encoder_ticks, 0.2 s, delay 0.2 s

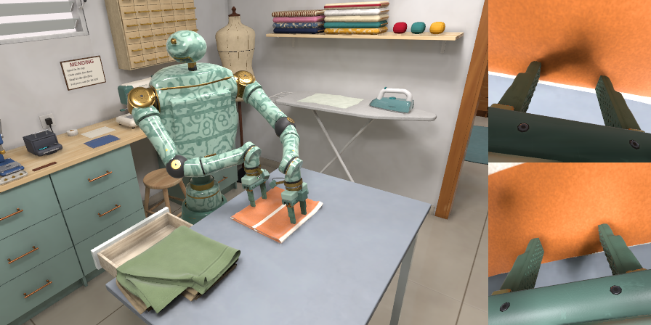R joints 48 -4 -68 81 69 -115 89, 419 85 846, 16 5 -99, 31 -95 0, 64. L joints 64 14 -66 56 76 -95 -94, 601 150 844, 16 6 -98, -32 95 1, 64. Torso joints 365. Base. Camera 1444 -532 1598, -79 43 -43, 50 86 -5
2595,2000,1269,2966,2829,739,3065,64,2775,2205,1299,2685,2915,964,977,64,365,0,0,2048

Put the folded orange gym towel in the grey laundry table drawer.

2589,2001,1264,2955,2813,761,3052,64,2770,2198,1297,2668,2903,984,964,64,365,0,0,2048
